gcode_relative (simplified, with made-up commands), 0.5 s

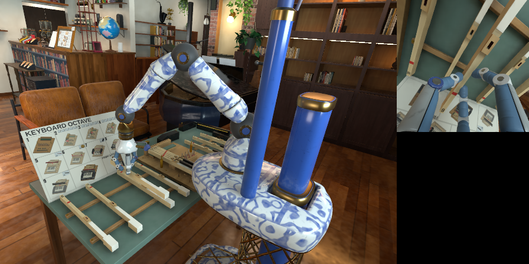R 456 260 102, 1 0 -100, -1 100 0, 23, tips 0 -8 147, 22 14 146, -21 14 146. Base. Camera -282 758 650, 55 -74 -38, -78 -62 8

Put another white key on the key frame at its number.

G91 G1 X9.2 Y-115.0 Z21.6 A0.0 B0.0 C0.0 S8.3
